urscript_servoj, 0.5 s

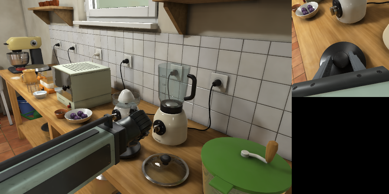R joints 36 18 41 -70 -68, 645 -245 905, 64 29 -71, 41 -91 -1, 51. Torso joints 588. Camera -91 -348 1396, 93 2 -36, 2 -100 2
servoj([0.6370, 0.018, 0.7097, -1.2238, -1.1840])
rq_move(137)
set_torso([0.588])

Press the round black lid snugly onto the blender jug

rq_move(161)
set_torso([0.619])
